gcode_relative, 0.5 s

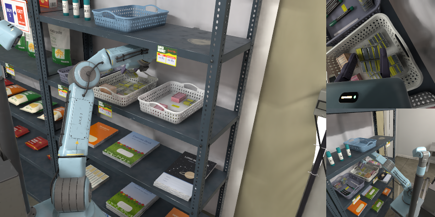R 550 306 91, 2 68 -73, 99 -10 -7, 55. Base. Camera -257 -761 574, 61 65 -45, 74 -67 5

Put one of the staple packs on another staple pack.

G91 G1 X4.7 Y41.8 Z-34.3 A-11.3 B-2.8 C19.2 S45.1
